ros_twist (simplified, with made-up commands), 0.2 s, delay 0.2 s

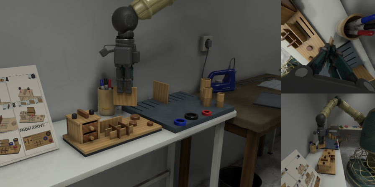R 701 111 121, 0 -1 -100, 52 -85 1, 4. Camera 20 766 377, 65 -71 -28, -73 -68 2

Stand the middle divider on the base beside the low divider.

twist: {linear: {x: -0.056, y: 0.157, z: 0.013}, angular: {x: 0.02, y: 0.02, z: 1.22}}
gripper: {position: 0.000}
